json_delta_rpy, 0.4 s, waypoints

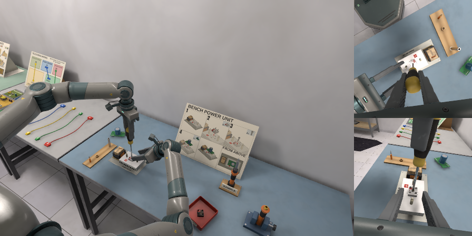R 695 -2 80, 7 79 -61, 100 -9 0, 48. L 699 39 202, 0 -1 -100, 41 91 -1, 29. Base. Camera -15 -508 938, 76 31 -58, 41 -91 5

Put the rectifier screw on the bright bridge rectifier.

{"right": {"position": {"x": 0.5, "y": 0.0, "z": -0.3}}, "left": {"position": {"x": -0.3, "y": 1.1, "z": 6.8}, "rotation": {"roll": 0.1, "pitch": 0.3, "yaw": -3.5}, "grip": 0.14}, "base": {"forward": 0.0, "left": -0.1, "turn_left": 0.0}}
